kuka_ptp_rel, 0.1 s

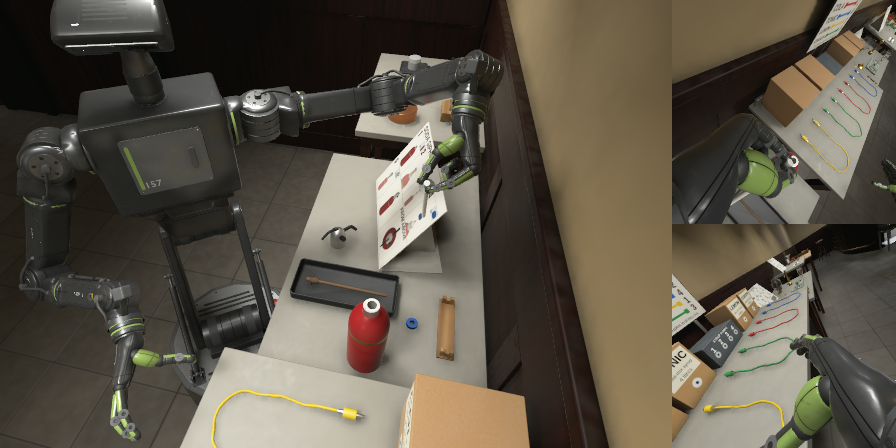R joints 9 27 -34 124 -17 -58 119, 505 -102 223, 64 64 -42, 71 -71 1, 96, tips 15 -27 114, 21 121 115, 4 121 116, -12 122 112, -29 118 91. L joints 82 86 -48 82 117 -89 47, 419 445 497, 0 -81 -58, -89 -27 37, 1, tips 15 -35 124, 16 -56 125, 7 -45 62, -10 -42 56, -22 -41 51. Torso joints 454. Base. Camera 866 81 966, -64 26 -72, 37 93 1

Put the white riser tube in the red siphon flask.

L: PTP_REL {A1 -0.01, A2 -0.02, A3 -0.01, A4 -0.06, A5 0.00, A6 -0.01, A7 -0.04}
L: GRIP(0.2)
L: SET_thumb({thumb_x 1.6, thumb_y -1.0, thumb_z -0.1})
L: SET_ring({ring_x -0.9, ring_y -0.8, ring_z -0.7})
SET_base({forward 1.3, left -4.3, turn_left 3.41})
